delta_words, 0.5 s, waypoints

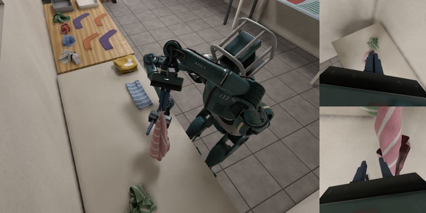R -26 795 487, -37 -1 -93, 93 6 -37, 36. L 16 549 452, -17 77 -62, -96 0 27, 2. Base. Camera 1879, 1 77 64, 100 -1 0

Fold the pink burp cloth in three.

R left 8 up 8 away 14 tipnear 6 ccw 2 tipleft 11 open 2 L up 18 tipaway 0 close 2
